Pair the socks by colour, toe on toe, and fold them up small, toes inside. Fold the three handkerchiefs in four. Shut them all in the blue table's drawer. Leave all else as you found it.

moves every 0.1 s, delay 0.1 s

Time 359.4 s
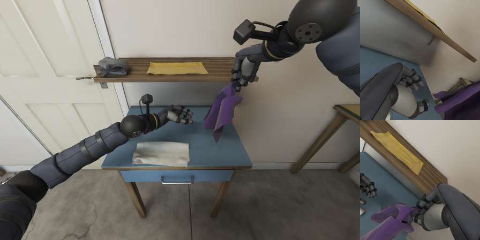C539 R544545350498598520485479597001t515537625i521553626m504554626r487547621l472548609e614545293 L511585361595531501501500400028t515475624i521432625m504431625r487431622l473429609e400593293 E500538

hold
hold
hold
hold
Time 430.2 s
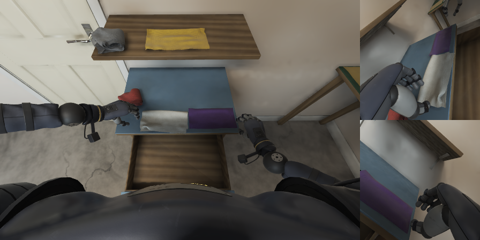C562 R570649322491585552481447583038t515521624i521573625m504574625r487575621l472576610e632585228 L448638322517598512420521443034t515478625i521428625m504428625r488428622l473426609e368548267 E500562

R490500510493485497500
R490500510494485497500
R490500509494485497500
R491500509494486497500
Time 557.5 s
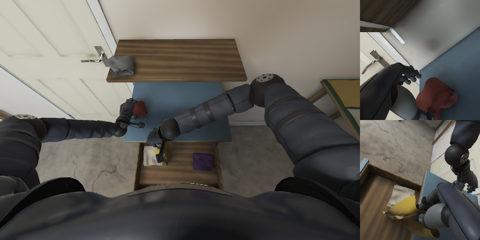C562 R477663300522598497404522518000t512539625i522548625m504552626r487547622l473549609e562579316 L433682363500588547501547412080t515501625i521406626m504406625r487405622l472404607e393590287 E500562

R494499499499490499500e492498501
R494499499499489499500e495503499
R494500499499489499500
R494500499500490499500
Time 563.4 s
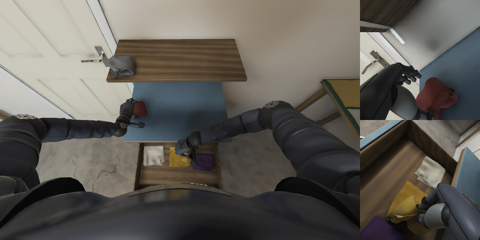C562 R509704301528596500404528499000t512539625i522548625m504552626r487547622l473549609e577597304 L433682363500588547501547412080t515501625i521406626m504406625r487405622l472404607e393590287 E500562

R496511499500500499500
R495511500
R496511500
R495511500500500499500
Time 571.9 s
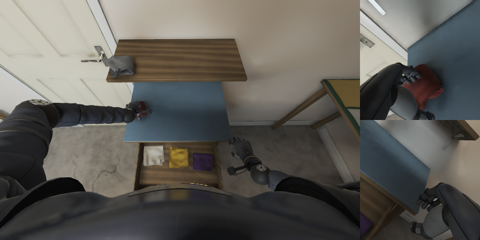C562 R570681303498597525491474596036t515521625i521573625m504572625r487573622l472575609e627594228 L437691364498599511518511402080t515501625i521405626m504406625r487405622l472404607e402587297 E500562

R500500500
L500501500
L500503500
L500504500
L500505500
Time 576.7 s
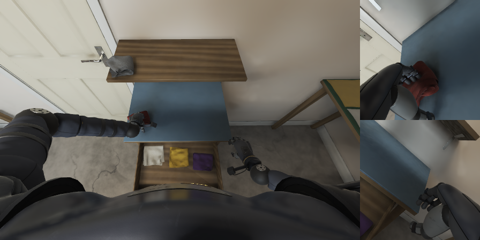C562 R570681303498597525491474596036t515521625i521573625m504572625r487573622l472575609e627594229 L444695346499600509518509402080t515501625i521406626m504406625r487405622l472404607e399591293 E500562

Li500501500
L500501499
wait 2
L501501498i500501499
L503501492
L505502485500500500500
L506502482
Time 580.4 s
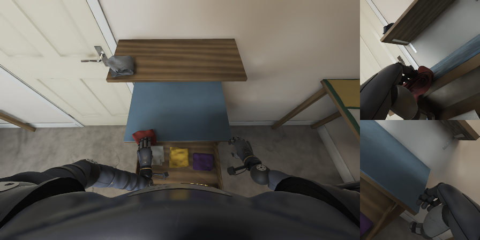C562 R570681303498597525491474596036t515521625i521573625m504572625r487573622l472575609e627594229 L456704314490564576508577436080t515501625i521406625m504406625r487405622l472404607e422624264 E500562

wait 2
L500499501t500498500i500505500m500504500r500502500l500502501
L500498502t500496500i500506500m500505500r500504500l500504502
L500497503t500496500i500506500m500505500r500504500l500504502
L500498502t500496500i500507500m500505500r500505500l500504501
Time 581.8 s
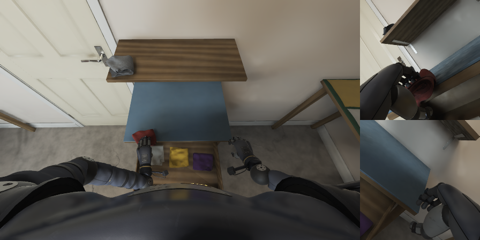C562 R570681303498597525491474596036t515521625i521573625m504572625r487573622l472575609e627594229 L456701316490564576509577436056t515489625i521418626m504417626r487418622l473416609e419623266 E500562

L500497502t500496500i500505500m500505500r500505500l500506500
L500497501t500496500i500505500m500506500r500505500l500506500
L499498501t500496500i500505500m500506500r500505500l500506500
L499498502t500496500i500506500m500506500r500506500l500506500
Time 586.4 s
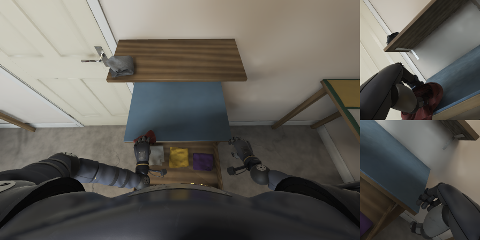C562 R570681303498597525491474596036t515521625i521573625m504572625r487573622l472575609e627594229 L456687316492564576506576436009t516468626i523444627m504445627r487449622l473451609e408617268 E500562

hold
hold
hold
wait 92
L503494493499505500500
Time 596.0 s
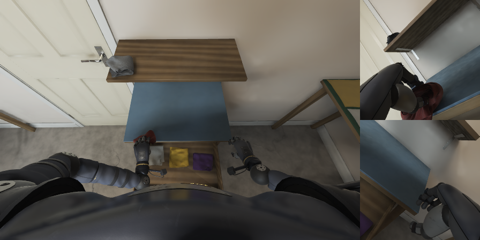C562 R570681303498597525491474596036t515521625i521573625m504572625r487573622l472575609e627594229 L456687316493564576506576436009t516468626i523444627m504445627r487449622l473451609e408617268 E500562

L507488486497510500500
L508485484496512500500
L508486485497512500500
L511493485498512500500
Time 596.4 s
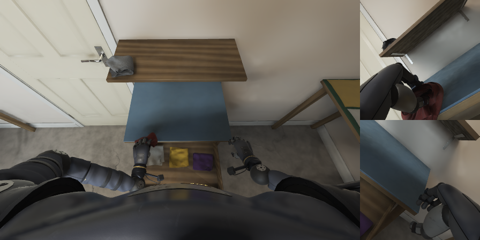C562 R570681303498597525491474596036t515521625i521573625m504572625r487573622l472575609e627594229 L460681310504568573496573432009t517469626i523444627m504445627r487449622l473451609e401612269 E500562

L515500487498513501500
L517502487498513501500
L517502487498513501500e496498498
L516503487498514501500
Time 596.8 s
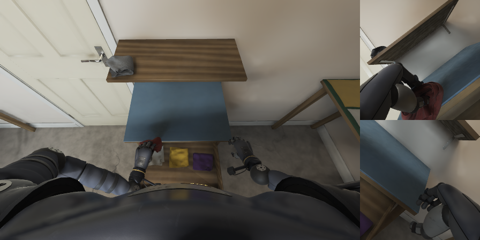C562 R570681303498597525491475596036t515521625i521573625m504572625r487573622l472575609e627594229 L468682303519571568480571432009t517469626i523444627m504445627r487450622l473451609e399610269 E500562

L516503486498514501500
L516502487498513500500t499479493e497498500
L517502488498513500500e496499497
L517503487498513501500e497498500
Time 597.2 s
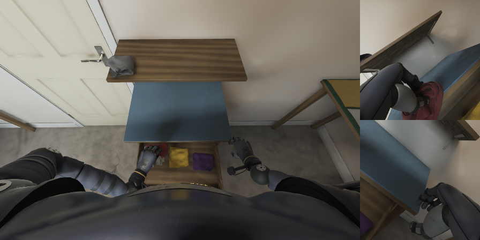C562 R570681303498597525491475596036t515521625i521573625m504572625r487573622l472575609e627594229 L475683298530573562467569435009t517469626i523444627m504445627r487450622l473451609e398609269 E500562

L517502487498513501500
L517502487498513501500e499498503
L517502487498514501500e498498499
L517503487497514501500
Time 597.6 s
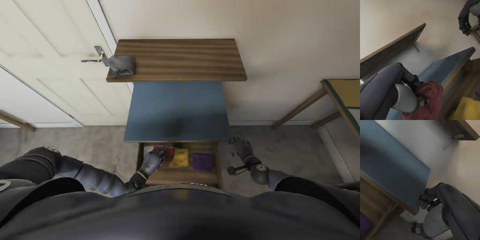C562 R570681303498597525491475596036t515521625i521573625m504572625r487573622l472575609e627594229 L484684291541576551452565442008t518469626i523444627m504446626r487450622l473451609e397609270 E500562

L517503488498513501500
L518508489498512501500e505503504
L518513490499512501500e507507499
L518515490499512501500
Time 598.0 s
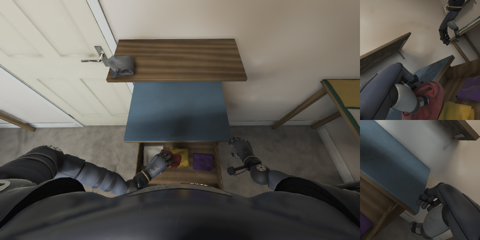C562 R570681303498597525491475596036t515521625i521573625m504572625r487573622l472575609e627594229 L491688287547577542442563449008t518469626i523444627m504446626r487450622l473451609e400610271 E500562

L519515490499512502500
L519515491499511502500
L519516491499511501500
L519516490499512501500e517507505
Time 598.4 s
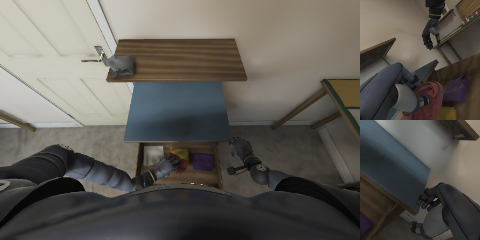C562 R570681303498597525491475596036t515521625i521573625m504572625r487573622l472575609e627594229 L501696281553579531432561460008t518469626i523445627m504446626r487450622l473451609e407613274 E500562

L519515491499512502500e515507502
L518515491499511502500e517507503
L517514491499510502500
L511509494499507501500
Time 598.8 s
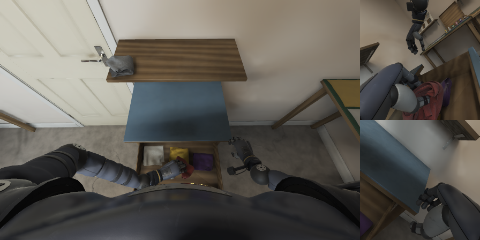C562 R570681303498597525491474596036t515521625i521573625m504572625r487573622l472575609e627594229 L508702278555581522425559470008t518469626i523445627m504446626r487451622l473451609e415616276 E500562

hold
hold
hold
hold
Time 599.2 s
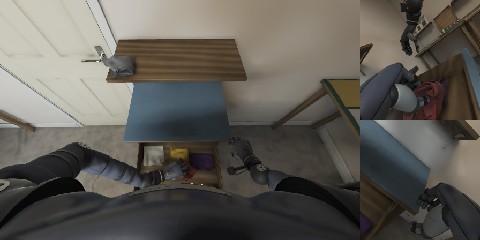C562 R570681303498597525491474596036t515521625i521573625m504572625r487573622l472575609e627594229 L509702277555581521424559472008t519469626i523445627m504446626r487451622l473451609e416617276 E500562

hold
hold
hold
hold
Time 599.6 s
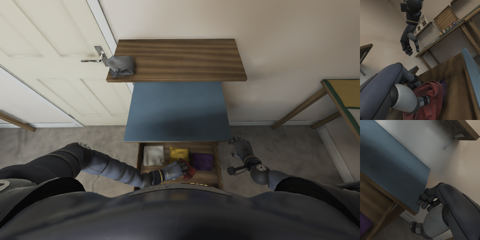C562 R570681303498597525491474596036t515521625i521573625m504572625r487573622l472575609e627594229 L509702277555581521424559471008t519469626i523445627m504446626r487451622l473451609e416616276 E500562

hold
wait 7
L502503503500501500500
L504506506
L504507507500501500500
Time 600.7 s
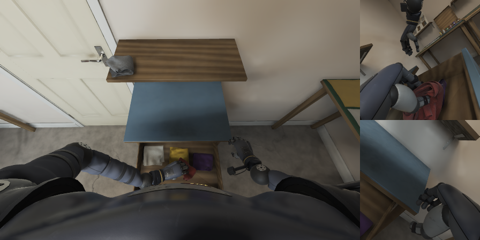C562 R570681303498597525491474596036t515521625i521573625m504572625r487573622l472575609e627594229 L509703278555581520424559472008t519469626i523445627m504446626r487451622l473451609e418617277 E500562

L503508507500501500500
L504508507500501500500
L504507507500501500500
L503507507500501500500
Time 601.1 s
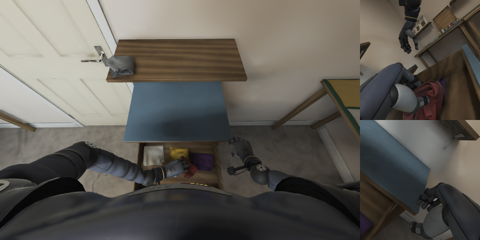C562 R570681303498597525491474596036t515521625i521573625m504572625r487573622l472575609e627594229 L511707281556581519424559473008t519469626i523445627m504446626r487451622l473451609e422618278 E500562

L503508506500502500500
L502508502
L500507498500501501500
L498507495
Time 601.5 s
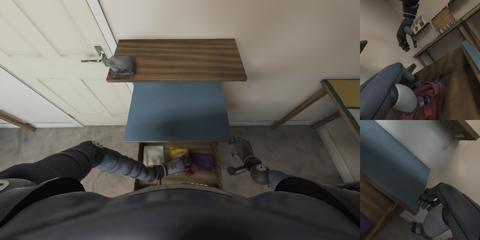C562 R570681303498597525491475596036t515521625i521573625m504572625r487573622l472575609e627594229 L512710282556581518423558475008t519469626i523445627m504446626r487451622l473451609e425619278 E500562

L499507496
L499508496500501501500
L499508496
L498508494500501502500
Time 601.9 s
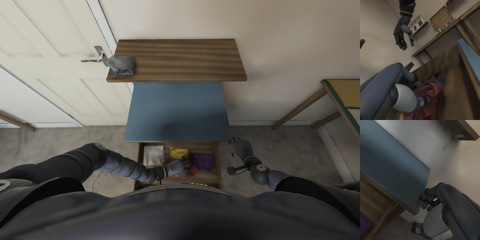C562 R570681303498597525491474596036t515521625i521573625m504572625r487573622l472575609e627594229 L512713281555582517422558475008t519469626i523445627m504446626r487451622l473451609e428620277 E500562

L498507492499501502500
L497507492499502502500
L497507492500502502500
L498507492500501502500e498504492
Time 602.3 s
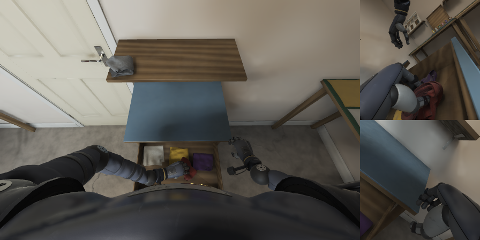C562 R570681303498597525491474596036t515521625i521573625m504572625r487573622l472575609e627594229 L510717278553583516420555477008t519469626i523445627m504446626r487451622l473451609e429621275 E500562

L498507492499501503500e497504491
L497507492499502503500e498502494
L497506493499501503500e500501497
L497506493499501503500
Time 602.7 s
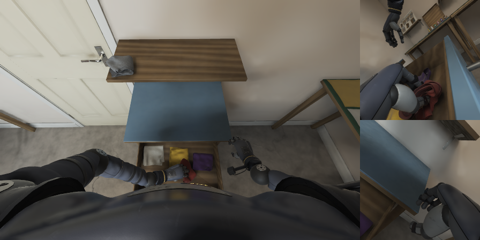C562 R570681303498597525491474596036t515521625i521573625m504572625r487573622l472575609e627594229 L509720274550586514417552478008t519469626i523445627m504446626r487451622l473451609e428623272 E500562

L498506493499501503500
L498506493499501503500
L498506494
L498504496500500502500
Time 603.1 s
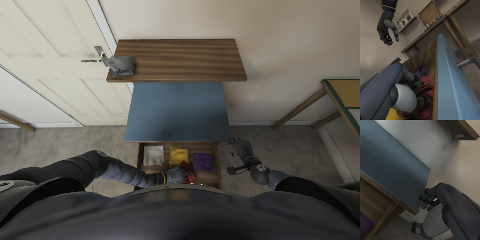C562 R570681303498597525491475596036t515521625i521573625m504572625r487573622l472575609e627594229 L508723271546588512415548478008t519469626i523445627m504446626r487451622l473451609e428623271 E500562

L499501498500500501500
hold
hold
hold
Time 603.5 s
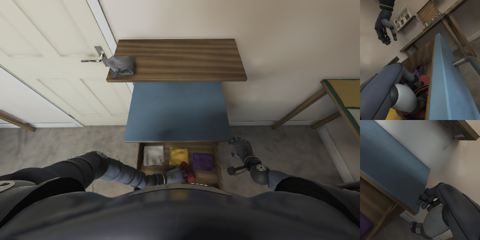C562 R570681303498597525491474596036t515521625i521573625m504572625r487573622l472575609e627594229 L508723271546588512415547478008t519469626i523445627m504446626r487451622l473451609e428623271 E500562

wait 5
L499500500t498480494i498513496m500505498r500501499l499499500
Lt497491497i498502499m500496500r499491501l497492502
L498499500t497507499i499485501m500487500r499478502l497480502
L498499500t497515499i499476499m500475500r500476501l500473500
L498498501t498517499i499476499m500478499r501484499
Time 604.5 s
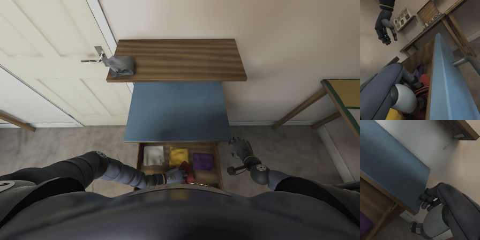C562 R570681303498597525491474596036t515521625i521573625m504572625r487573622l472575609e627594229 L507723270546588512415547478019t516473625i521440628m504438626r486436623l470437611e427623271 E500562

Li499479495m500487499r501490498l501489499
L498499500t500504499i500493497r501493499l502493499
L498498500i500500499
L498498500r500498500
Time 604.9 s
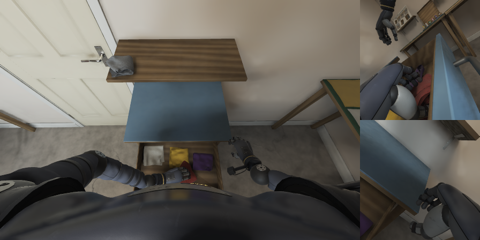C562 R570681303498597525491474596036t515521625i521573625m504572625r487573622l472575609e627594229 L506722270545588512415547478052t515486624i521417624m504420625r488421622l472420610e426623271 E500562

L499498500i500502501l500499500
L499499500m500501500
L499499500
L498498500
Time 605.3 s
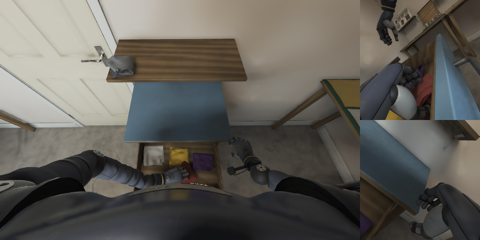C562 R570681303498597525491474596036t515521625i521573625m504572625r487573622l472575609e627594229 L506722271546588512415547478051t515486624i521420625m504420625r488420622l473418609e425622272 E500562

L498498500
L496498500
L493498499
L492498500
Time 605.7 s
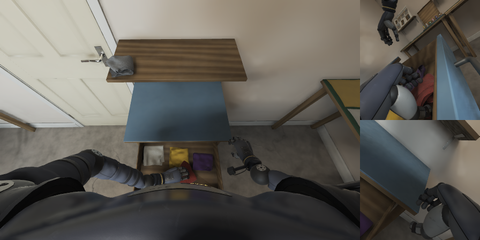C562 R570681303498597525491474596036t515521625i521573625m504572625r487573622l472575609e627594229 L504721270545588512415547477050t515486624i521420625m504421625r488420622l473418609e423621272 E500562

L493498500500500499500
L493498500
L493498500
L493498501
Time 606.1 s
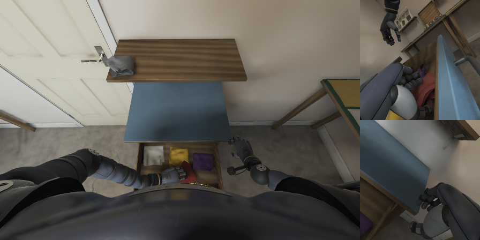C562 R570681303498597525491474596036t515521625i521573625m504572625r487573622l472575609e627594229 L501720271546588512415548477050t515486624i521420625m504421625r488420622l473418609e421620272 E500562

L493498501501500499500
L491496501
L490495501
L490494501500499499500
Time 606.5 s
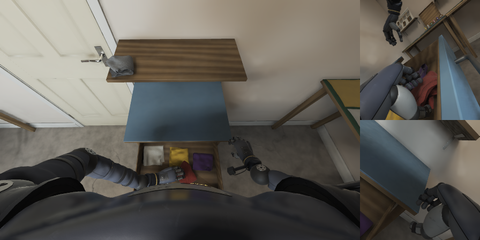C562 R570681303498597525491474596036t515521625i521573625m504572625r487573622l472575609e627594229 L498718271547587513415549478050t515486624i521420625m504421625r488420622l473418609e418619273 E500562

L490493500
L489494501500499500500
L490494501500499499500
L490493502500498499500
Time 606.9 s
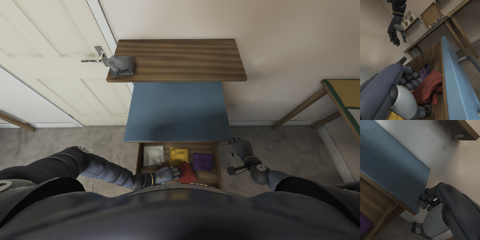C562 R570681303498597525491474596036t515521625i521573625m504572625r487573622l472575609e627594229 L493716271547587513416549477050t515486624i521420625m504421625r488420622l473418609e413617273 E500562

L491492502
L491491504500498499500
L492488505500497499500
L493486505500496499500
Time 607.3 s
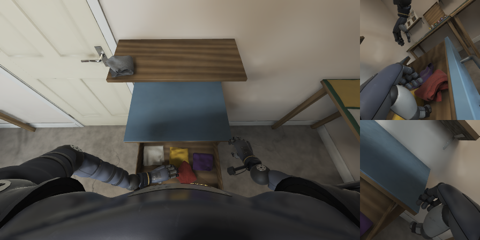C562 R570681303498597525491474596036t515521625i521573625m504572625r487573622l472575609e627594229 L489712273548586515418551474050t515486624i521420625m504421625r488420622l473418609e408614274 E500562

L493486506501497499500
L493486506501497499500
L493486506500496499500
L493486506500496499500
